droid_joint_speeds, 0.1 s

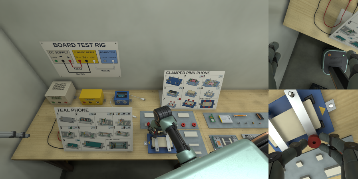R joints -8 5 102 5 -93 -48, 371 -262 57, 0 0 -100, 66 75 0, 21, tips 0 -19 144, 12 19 146, -12 19 146. L joints 11 49 113 52 -105 108, 466 408 309, 17 0 -98, 0 -100 0, 126, tips 0 75 145, 12 -74 147, -12 -74 147. Torso joints 879. Base. Head -20 49. Camera 126 -25 833, 61 -22 -76, -34 -94 0

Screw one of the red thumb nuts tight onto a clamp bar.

[0.01, -0.01, -0.01, -0.01, 0.00, -2.09, 0.85, 0.000, 0.000, 0.000, 0.000, 0.000, 0.000, 0.000, 0.000, 0.000, 0.00, 0.01, 0.00, 0.01, 0.01, 0.00, 0.00, 0.000, 0.000, 0.000, 0.000, 0.000, 0.000, 0.000, 0.000, 0.000, 0.000, 0.000, 0.000, 0.00, 0.00, 0.00]
